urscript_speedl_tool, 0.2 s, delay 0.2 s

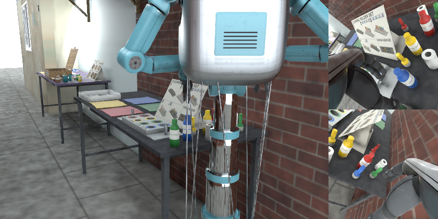R 491 250 1504, 0 100 0, -20 0 98, 96, tips 15 -12 123, 21 106 124, 4 106 125. L 115 289 1497, 0 100 0, 1 0 -100, 57, tips 15 -11 124, 21 -83 125, 4 -83 125. Base. Camera 532, 0 22 98, 100 0 0

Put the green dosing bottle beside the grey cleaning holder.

speedl(in_tool([0.000, 0.000, 0.000, 0.00, 0.00, 0.00]), a=5) # right
rq_move(0) # right
set_thumb([0.000, 0.000, 0.000]) # right
set_index([0.000, 0.000, 0.000]) # right
set_middle([0.000, 0.000, 0.000]) # right
speedl(in_tool([-0.109, 0.023, 0.008, 0.01, -0.01, 0.34]), a=5) # left
rq_move(104) # left
set_thumb([0.000, 0.000, 0.000]) # left
set_index([0.000, 0.000, 0.000]) # left
set_middle([0.000, 0.000, 0.000]) # left
set_base([0.000, 0.000, 0.00])
